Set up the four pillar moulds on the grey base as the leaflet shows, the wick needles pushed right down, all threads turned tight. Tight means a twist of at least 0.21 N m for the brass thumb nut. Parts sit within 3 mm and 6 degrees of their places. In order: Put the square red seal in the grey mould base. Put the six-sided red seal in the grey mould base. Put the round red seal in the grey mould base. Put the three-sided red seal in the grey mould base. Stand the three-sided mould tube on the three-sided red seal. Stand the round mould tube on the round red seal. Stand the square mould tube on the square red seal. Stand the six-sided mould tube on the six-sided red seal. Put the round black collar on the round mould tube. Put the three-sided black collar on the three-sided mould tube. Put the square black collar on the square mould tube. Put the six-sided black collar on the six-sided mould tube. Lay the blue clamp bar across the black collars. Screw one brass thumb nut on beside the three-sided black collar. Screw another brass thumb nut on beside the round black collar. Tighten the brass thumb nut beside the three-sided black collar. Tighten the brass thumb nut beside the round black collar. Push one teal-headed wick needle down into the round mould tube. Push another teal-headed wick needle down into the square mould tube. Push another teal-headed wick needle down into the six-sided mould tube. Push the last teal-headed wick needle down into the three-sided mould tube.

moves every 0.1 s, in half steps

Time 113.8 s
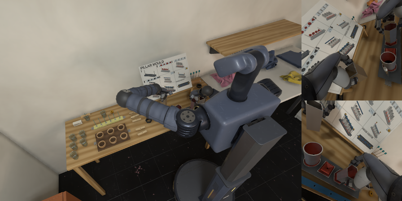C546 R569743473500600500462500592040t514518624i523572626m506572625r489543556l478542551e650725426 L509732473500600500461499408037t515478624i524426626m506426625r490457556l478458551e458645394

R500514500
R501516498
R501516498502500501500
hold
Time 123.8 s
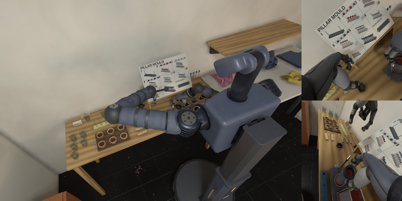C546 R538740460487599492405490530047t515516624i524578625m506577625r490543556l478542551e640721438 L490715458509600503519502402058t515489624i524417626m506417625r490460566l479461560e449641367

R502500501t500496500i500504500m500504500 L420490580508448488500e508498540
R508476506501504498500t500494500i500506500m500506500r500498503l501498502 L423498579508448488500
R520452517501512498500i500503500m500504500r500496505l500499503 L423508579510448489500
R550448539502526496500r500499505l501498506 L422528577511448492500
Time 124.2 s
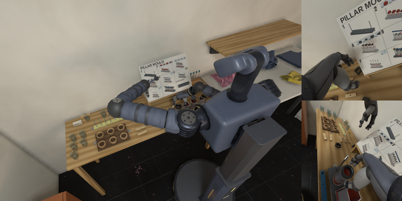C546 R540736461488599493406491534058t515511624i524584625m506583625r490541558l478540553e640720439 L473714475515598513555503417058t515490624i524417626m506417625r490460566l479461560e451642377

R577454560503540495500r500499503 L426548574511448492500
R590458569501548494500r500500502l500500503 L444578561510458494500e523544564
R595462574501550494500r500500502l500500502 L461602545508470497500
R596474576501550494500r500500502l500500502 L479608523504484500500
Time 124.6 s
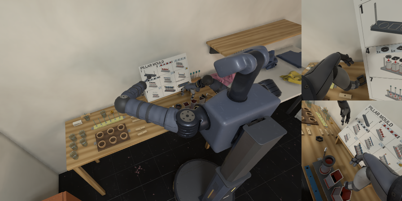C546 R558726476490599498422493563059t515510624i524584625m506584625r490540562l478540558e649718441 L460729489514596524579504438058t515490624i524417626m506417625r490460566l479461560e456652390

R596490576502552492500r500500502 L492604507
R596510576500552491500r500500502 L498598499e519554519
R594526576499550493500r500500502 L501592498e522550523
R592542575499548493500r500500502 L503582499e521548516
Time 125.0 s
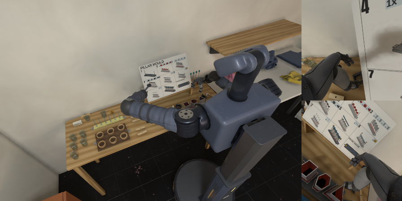C546 R579727492494600501451497587059t515510624i524584625m506584625r490541565l478540559e658716439 L458751490513596525580505440058t515490624i524417626m506417625r490460566l479461560e460664395

R588554573499548493500 L503570499e519544515
R582564567499546493500 L500540500
R572574557498540495500 L498514499
R547584536500524496500
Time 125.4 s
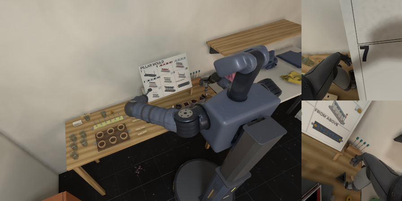C546 R597741507499600500483500599059t515510624i524584625m506584625r490540566l478540559e662717435 L459760490513596525580505440058t515490624i524417626m506417625r490460566l479461560e463670397

R519592515501510498500 L501500498
R504584505
R500568500
R498540499
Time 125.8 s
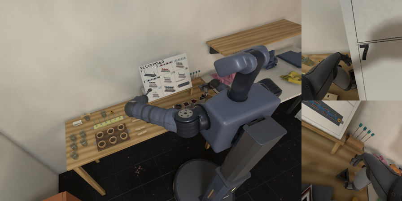C546 R600759509500600500487500599059t515510624i524584625m506584625r490540566l478540559e662720430 L459761490513596525580505440058t515490624i524417626m506417625r490460566l479461560e463670397

R498514499
R500502500
hold
hold
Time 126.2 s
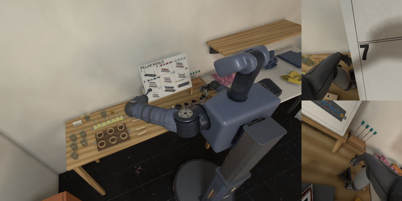C546 R600761509500600500487500599059t515510624i524584625m506584625r490540566l478540559e662720429 L459761490513596525580505440058t515490624i524417626m506417625r490460566l479461560e463670397

hold
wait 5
R499514497
R499526497 L500500500
R501528498
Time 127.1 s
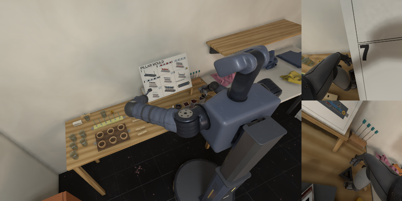C546 R599763509500600500487500599059t515510624i524584625m506584625r490540566l478540559e661721428 L459761490513596525580505440058t515490624i524417626m506417625r490460566l479461560e463670397

R500524500
R498516499
hold
R500502500
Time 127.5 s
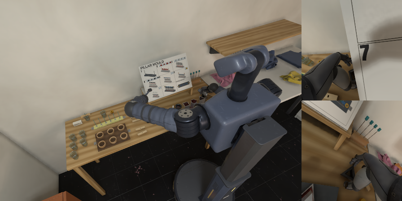C546 R599767509500600500487500599059t515510624i524584625m506584625r490540566l478540559e661721428 L459761490513596525580505440058t515490624i524417626m506417625r490460566l479461560e463670397

hold
hold
hold
L500514500
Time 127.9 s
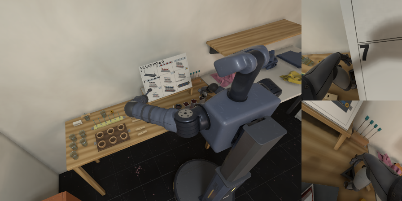C546 R599767509500600500487500599059t515510624i524584625m506584625r490540566l478540559e661721428 L459761490513596525580505440058t515490624i524417626m506417625r490460566l479461560e463670397

L498528499
L498530499
L500524500
L503514499
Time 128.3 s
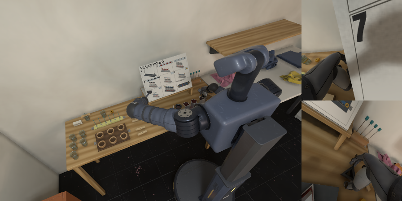C546 R599767509500600500487500599059t515510624i524584625m506584625r490540566l478540559e661721428 L459767490513596525580505440058t515490624i524417626m506417625r490460566l479461560e465674398

L501506498
L500502500
hold
hold
hold
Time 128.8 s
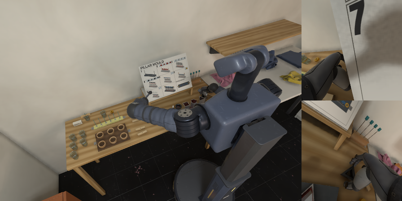C546 R599767509500600500487500599059t515510624i524584625m506584625r490540566l478540559e661721428 L459767490513596525580505440058t515490624i524417626m506417625r490460566l479461560e466675398

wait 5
R501500498498502499500t500508500i499492500m500492500 Lt500492500i500507500m500507500
R501502498t500512500i499488500m500488500 Lt500496500i500501500m500501500
Rt500512500i500489500m500489500 Lt501486499i499506499m500506499r500500498l500500498
Rt500507499i500497500m500497499r500500499 Lt500496500i500505500m500505500r499500500l500500499
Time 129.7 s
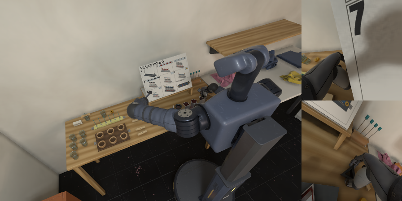C546 R599767509500600500488500599041t515518625i524574625m506574626r490540566l478540559e660721428 L459767490513596525580505440048t515483624i524420625m506420625r490460566l479461559e466675398

Rt501516497i499494499m500494498r500500497l501500498 Lt500497500m500504500r500500501l500500501
Rt502527492i498488497m499489495 Lt500498500i500502500m500501500r500500501l500500501
Rt502528492i498486497m499486496r500500497l501500497 Lt501483497i499506499m500505499r500500498l500500499
Rt502528492i498483496m500484495r500500497 L500496500t502472493i499511498m499510497r500500497l501500497
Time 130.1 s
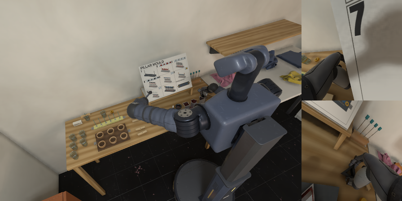C546 R599767509500600500488500599035t516524623i524573625m505573624r490540563l479540557e660721428 L459767490513596525580505440043t515481624i524423625m507423625r490460566l479461559e466675398

Rt502524493l500500498 L500470500t503469491i499514497m499513496r500500497
R500494500t501522494i498485497m501487496r500500497l500500498 L498438499t503470491i499517497m499515496r500500497l501499497e478458491
R500474500t501519495i498489497m501490497l500500498 L498416499r500500497e473442486
R500450500t500515496i498491498m501492498r500501497l500501498 L501408498t503471491r500500497l500500498e473442482
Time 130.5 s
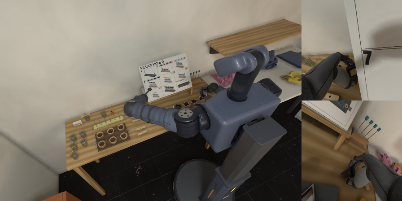C546 R599765509500600500488500599034t516523624i525572625m505572624r490540560l479540554e660721428 L458756490512596526580506440040t515479624i524424625m506424625r490460562l479460556e462667396

R500430500t500512498i498492499m501493499r500501497l500501498 L503402499t503473492i498515497m500513497r500500497l500500498e475442478
R502420501500498500500t500510498i498493499m501494499l500501498 L505398496t502475493i498513497m500512497l500500498e477440475
R502430501r499501498l500501498 L516394481500502500500t502477494i499512498m500511497r500499497l500499498e475440462
R501450498t501510498i498494499m501495499 L534398464500504500500t502478495m500510498l500499498e474442455
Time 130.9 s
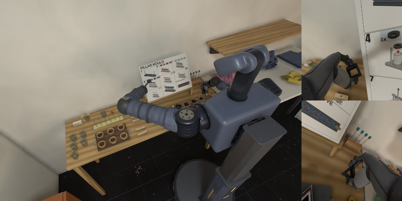C546 R600750509500600500487500599035t515522624i525572625m505572625r490541557l478541552e662718432 L460734488512596526580506440040t515479624i523424625m506424625r490460559l479460553e456655390

R498472499t501509499i498495499m501496499r500501499 L556420439500506500500t502479495i499511498l500499498
R500488500r500502499 L572446422498508499500t502480495r500499499
R500496500 L581466413498508499500l500499499
L585478409498508499500i499510498m499509497r499499499e485494450
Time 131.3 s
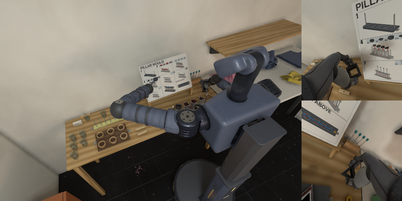C546 R599746509500600500487500599036t515521624i525572625m505572625r490543556l478542551e662719434 L474720473514596525577506436041t516479624i523424625m507424625r490459557l478459551e451649377

Rt500508498i498495499 L585484409500510500500i499511498r499499499e489496456
L588486413500510500500t502479495m500510497e491494466
Rm501497499 L597486431498510499500t502478494i499512498r500499499
Rt501509499i498494499m501496499 L609484455498512499500t502477494m500511497
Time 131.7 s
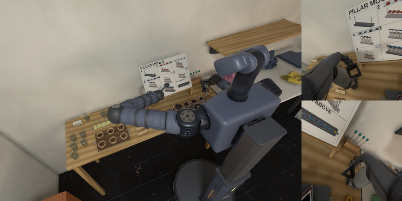C546 R599746509500600500487500599036t515521624i525572625m505572625r490543556l478542551e662718433 L493716455515596524572506431041t516479624i523423625m507424625r490458556l478458551e450648371

Rt501511498i498493498m501495498 L618484480498514499500e518500570
Rt501513497m501494498 L622480500498516499500e530494594
Rt501512498 L622474512500518500500e541492604
Rm501495499 L622468516501520498500e552488604
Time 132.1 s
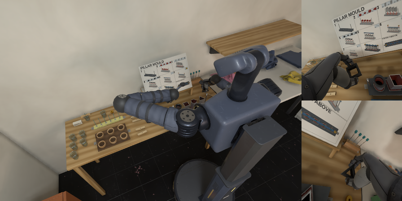C546 R599746509500600500487500599036t515521624i525572625m505572625r490543556l478542551e662718433 L519712453517596522563506423041t516479624i523423625m506424625r490457556l478458551e456647390

Rt501514498i497492499m501494499e502500501 L616458515501522498500e557478595
Rt501514497 L610448518498524499500e559468582
L601444536498528499500e555462567
Rt501512497i498492498m502495498 L587460550500530500500e551474553
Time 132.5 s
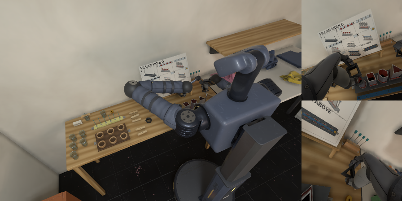C546 R599746509500600500487500599036t515522624i524572626m505572625r490543556l478542551e662718434 L544702458521596518548505413040t516479624i523423625m506424625r490457556l478458551e469641409

Rt500510498i498493498 L559516546500522500500e535510541
Rt500509499m501496499 L532578534501512498500e523550530
Rt501511498m501495499e500502500 L511602517501506498500
R498500499t501513498i498492499m501494499 L500598504
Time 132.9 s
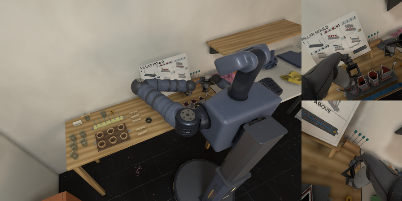C546 R599746509500600500487500599036t515521624i524572625m506572625r490543556l478542551e662717433 L553713466523596515538505408040t516479624i523423625m506424625r490457556l478458551e475648416

Rt501513497 L498592499e505560503
Rm501495499 L498586499e510552503
Rt501511498i498493499 L499578497e509550500
Rt501510498i498494498 L498564499e508546497
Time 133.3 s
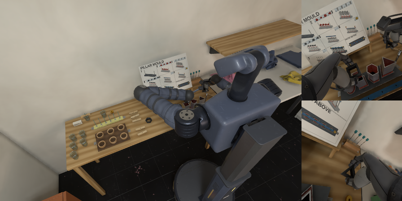C546 R599746509500600500487500599036t515522624i524572626m506572625r490543556l478542551e662718433 L553731466524596515538505408040t516479624i523423625m506424625r490457556l478458551e477660416

Rt501509499m501496499 L500538500e509528500
Ri498494499 L500516500e504508502
Rt500510498i498493499
Rt500511498m501495499
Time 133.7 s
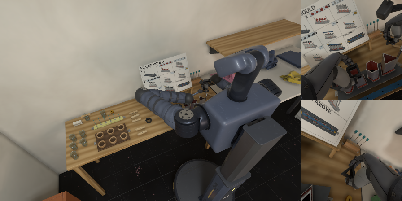C546 R599746509500600500487500599036t516521625i524572625m506572625r490543556l478542551e662718434 L553737466524596515538505408040t516479624i523423625m506424625r490457556l478458551e478664416

Rt500510498
Rt500509498i498494499m501496499
hold
Rt500508499i498495499
Rt501509499i498494499 L501502498
L499508497
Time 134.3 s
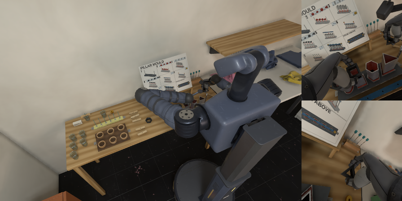C546 R599746509500600500487500599036t515521624i524572625m506572625r490543556l478542551e662718434 L553737466524596515538505408040t516479624i523423625m506424625r490457556l478458551e478664416

L500516496500502500500
L499518497
Rt500508498i498495499 L501518498500502500500
Rt500507498m501497499
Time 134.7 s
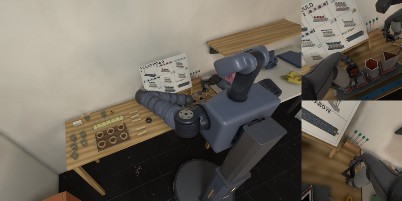C546 R599746509500600500487500599036t516521625i524572625m506572625r490543556l478542551e662718434 L553740466524596515537506407040t516479624i523423625m506424625r490457556l478458551e478666416

Lt500477494
Rt500508499m501496499
Rt501512498i498493498m501495498
Rt501514497i498492498m501494498
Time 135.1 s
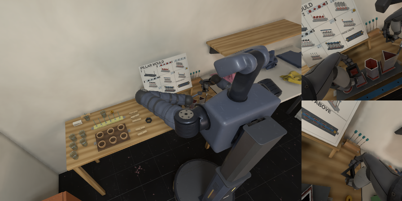C546 R599746509500600500487500599036t515521624i524572625m506572625r490543556l478542551e662718434 L553740466524596515537506407040t515479624i523423625m506424625r490457556l478458551e478666416

hold
Lt501482496i499509499m500508498
Lt500494499i500503500m500503500
R500494500 L500504500499502502500t500501500i500499500m500499500
R500472500 L500504500499500502500t500502500i500498500m500498500
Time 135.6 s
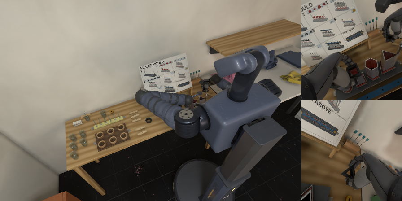C546 R599746509500600500487500599036t516521624i525572625m506572625r490543556l478542551e662718434 L553740466524596515536506407043t516480624i523422625m506423625r490457556l478458551e478666416

R499442497 Lt500503500i500497500m500497500
R493416487500498500500 Lt500504500i500496500m500496500
R487402473500494500500 L498494499t500510500i500493500m500493500r500500503l501502502
R474408450500486500500 L495470497i500496500m500496500r500501503l500501503
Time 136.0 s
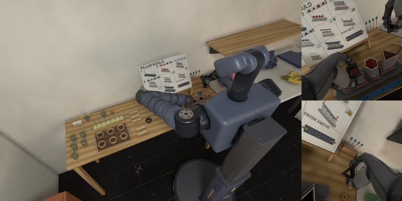C546 R598729506500600500485500599036t516522624i525572625m506572625r490543556l478542551e661716439 L553740465523596515537505407052t516485624i523418625m507418625r490457556l478459551e478666416

R463428427500480500500 L484446496500502500500t500506500r500502507l501502506e481456493
R455462409500476500500 L454436490498506504500r500501503l500501504e458438472
R452496405500476500500 L421438484496510507500r500500502e438430445
R458540420498480499500 L397448478494512511500r500500502l500500502e425426423
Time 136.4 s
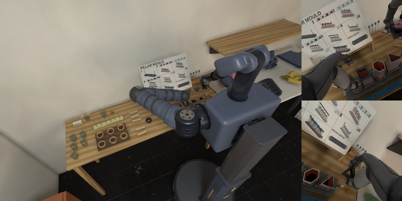C546 R589720489500600501469499595036t516522624i525572625m506572625r490543556l478542551e659716438 L543728464521597513533505406060t515491624i523415625m507416625r490459561l478461556e469654409

R469570441498484499500 L387460475493514510500e429432407
R484574469 L384474476493514510500e434448396
R497562489 L384490476494514512500r500500502l501500502e447462398
R501536498 L384510476495516513500r500500502e456488398
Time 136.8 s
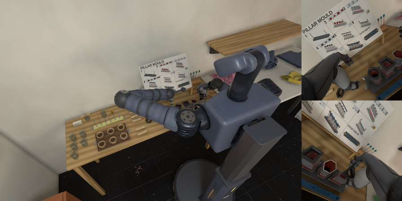C546 R585735480500600500463500593036t516522624i525572625m506572625r490543556l478542551e662720429 L518722458514599506522503403061t515491624i523415625m507416625r490459564l478461558e455643388

R500514500500498500500 L383526478496514512500e465508403
L386542477494514511500r500501501e473528412
R498502499500500500500 L392554478496514512500e480532425
R500500500e499502497 L400568480496512512500e489538443
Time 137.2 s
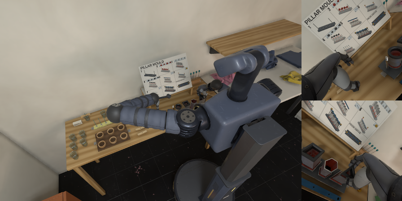C546 R585736480500600500462500592036t516522624i525572625m506572625r490543556l478542551e663720428 L493731453506600502511501401061t515491624i523415625m507416625r490460566l479461560e449647369

Re503498504 L413580482497510510500e495536466
L433596486498508508500e501540494
L454604492499506506500e504544513
L478592495e507548517
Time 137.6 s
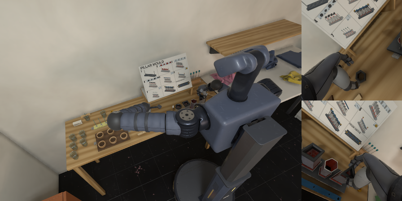C546 R585736480500600500462500593036t516522624i525572625m506572625r490543556l478542551e663720429 L477751449501600500505500400061t515491624i523415625m507416625r490460566l479461560e449656367

L492570498e507538517
L498538499e504522509
L501514498
hold
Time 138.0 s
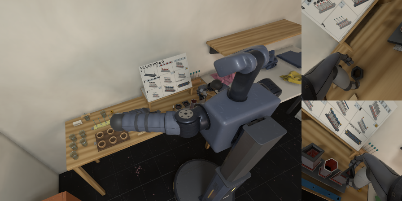C546 R585736480500600500462500593036t516522624i525572625m506572625r490543556l478542551e663720429 L476761449500600500505500400061t515491624i523415625m507416625r490460566l479461560e450661369

hold
hold
R503508499500502500500 L500514500
R504516497501504498500 L500528500
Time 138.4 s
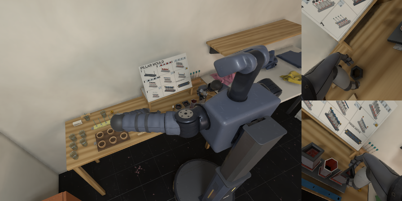C546 R585738480500600500463500593036t516522624i525572625m506572625r490543556l478542551e663720428 L476763449500600500505500400061t515491624i523415625m507416625r490460566l479461560e450662369

R504520497 L503530499
R501518498 L500522500
R500512500 L500514500
R500504500 L500508500
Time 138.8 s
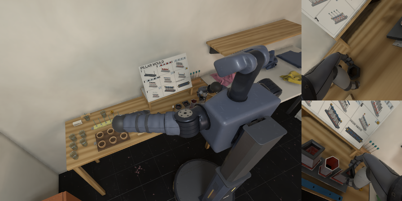C546 R586740480501600501464499593036t516521624i524572625m506572625r490543556l478542551e664720426 L476767449500600500505500400061t515491624i523415625m507416625r490460566l479461560e451666370

R500504500500500500500
Rt501514497i497491498
hold
Rt501515497
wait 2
Rt500508499i499496499m501497499 L500500500500502500500t500491500i500508500m500508500
R501504498500502500500t501500500i500499500m500499500 L499500502t500497500i500501500m500501500
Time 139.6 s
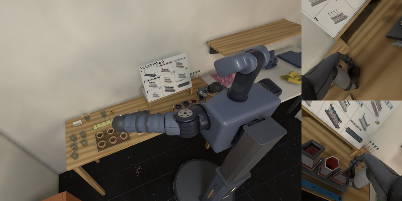C546 R585740480501600501464499593036t515521624i524572625m506572625r490543556l478542551e664720426 L476767449500600500504500400058t516490624i523417626m507417625r490460566l479461560e451666370

Rt500498500i500502500m500501500 Lt500487499i500506499m500506499r500499499l500500499
Rt500497500i500503500m500503500 Lt499496500i500505500m500505500r500500501l500501500
R500502500498498499500t500496500i499504500m500504500 Li500505500m500504500r500500501
R500496500t500493500i499508500m501509500r500499502l500499501 Lt500499500i500501500m500500501r500500501
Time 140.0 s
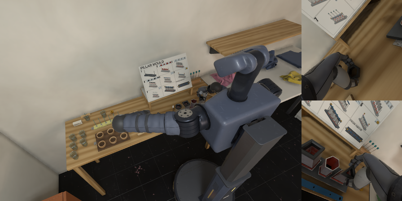C546 R585741480501600501464499593042t515518624i525575625m505575625r490543556l478542551e664721426 L476767449500600500504500400046t515483624i524423625m507423625r490460566l479461560e451666370

R504472500500498500500t500493500i499509500m501510500r500496504l500499504 Lt501485497i500505499m500504499r500500498l500499498
R512444502500492500500i499508500m501508500r500499505l500499503 L501494498t503473493i499510498m499510497r500500497l501500497
R540432510500476500500i500502500m500502500r500499503l501499505 L503468499t503469492i499514498m499514496r500500497l501499497
R568434513499460502500r500501505l500500503 L508436502t503472492r500500497l501499497
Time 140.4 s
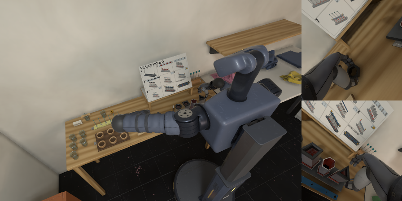C546 R589731481501600501456500590058t515512624i524584625m506584625r490541560l478540555e668717430 L476765449500600500504500400042t515480624i524422625m506422625r490460564l479461557e451664369

R585442515499450502500l500500503 L529408506500506500500t502470492i499517497m500516496r500500497
R587452514497448501500l500500502 L553392511500512500500t502472492r500500497l500500498e493436501
R575462512498456499500r500500502 L572398517499516502500t502473493i499515497m500515496r500500497l500500498e498442517
R555470511499466502500 L587408523499518502500t502475494i498513498m499513497l500500498e503452533
